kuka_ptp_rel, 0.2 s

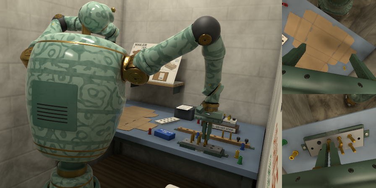R joints 52 135 -89 128 112 -50 20, 151 -545 868, 0 1 -100, 31 95 1, 7. L joints 140 11 -96 108 157 -97 121, 349 -15 1093, 0 0 -100, 0 100 0, 110. Torso joints 257. Base. Camera -804 -456 1203, 96 21 -18, 23 -97 7

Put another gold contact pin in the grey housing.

R: PTP_REL {A1 -0.10, A2 -0.73, A3 -0.58, A4 -0.16, A5 -1.12, A6 0.75, A7 0.52}
R: GRIP(0.0)
L: PTP_REL {A1 0.01, A2 0.05, A3 0.01, A4 0.06, A5 -0.01, A6 0.01, A7 0.01}
